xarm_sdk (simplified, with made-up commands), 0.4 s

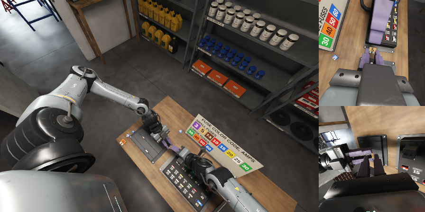R 341 126 142, -14 69 -71, 14 -69 -71, 17. L 333 168 114, 14 -70 -70, -98 -19 0, 18. Base. Camera 196 55 893, 26 40 -88, 84 -55 0
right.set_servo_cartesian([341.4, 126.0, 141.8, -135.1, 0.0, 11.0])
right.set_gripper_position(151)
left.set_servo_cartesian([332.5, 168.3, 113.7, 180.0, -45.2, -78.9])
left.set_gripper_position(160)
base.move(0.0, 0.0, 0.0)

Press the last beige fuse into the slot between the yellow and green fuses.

right.set_servo_cartesian([338.4, 136.9, 128.6, -135.2, 0.0, 11.0])
left.set_gripper_position(79)
base.move(-0.1, 0.0, 0.0)
